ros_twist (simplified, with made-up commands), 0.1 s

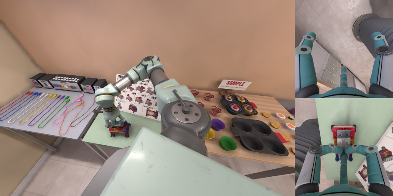R 396 -269 114, 1 0 -100, -7 -100 0, 6, tips 0 -11 132, 9 6 132, -10 5 132. L 269 409 379, 0 0 -100, 25 -97 0, 142, tips 0 82 147, 71 -41 147, -71 -41 147. Base. Head -62 45. Camera 62 -71 676, 33 -62 -71, -88 -47 0

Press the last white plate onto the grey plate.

right_twist: {linear: {x: -0.002, y: 0.004, z: -0.049}, angular: {x: 0.00, y: 0.00, z: 0.00}}
right_gripper: {position: 0.008}
right_thumb: {thumb_x: 0.000, thumb_y: 0.000, thumb_z: 0.000}
right_index: {index_x: 0.000, index_y: 0.000, index_z: 0.000}
right_middle: {middle_x: 0.000, middle_y: 0.000, middle_z: 0.000}
left_twist: {linear: {x: -0.001, y: 0.004, z: -0.001}, angular: {x: 0.00, y: 0.00, z: 0.00}}
left_gripper: {position: 0.142}
left_thumb: {thumb_x: 0.000, thumb_y: 0.000, thumb_z: 0.000}
left_index: {index_x: 0.000, index_y: 0.000, index_z: 0.000}
left_middle: {middle_x: 0.000, middle_y: 0.000, middle_z: 0.000}
cmd_vel: {linear: {x: 0.000, y: 0.000}, angular: {z: 0.00}}
head: {pan: 0.00, tilt: 0.00}
